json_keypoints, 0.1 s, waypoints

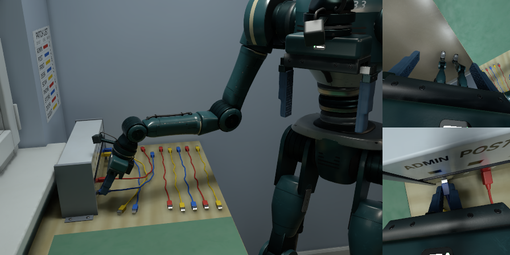R 492 -491 61, 38 -32 -87, -63 -78 0, 14. L 523 181 427, 0 0 -100, 0 -100 0, 110. Base. Camera 1074 430 615, -68 -65 -33, -68 73 -4
{"right": {"points": [446.3, -453.1, 165.5, 502.9, -478.0, 61.3, 481.7, -504.2, 61.5]}, "left": {"points": [523.0, 181.1, 546.7, 523.1, 116.0, 426.8, 523.0, 246.0, 426.7]}, "base": [0.0, 0.0, 0.000]}

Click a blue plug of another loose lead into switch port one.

{"right": {"points": [457.1, -461.8, 165.2, 510.3, -491.8, 61.4, 497.6, -507.3, 61.3]}, "left": {"points": [524.0, 180.4, 546.4, 524.0, 115.4, 426.4, 523.9, 245.4, 426.4]}, "base": [0.2, -0.2, 0.001]}
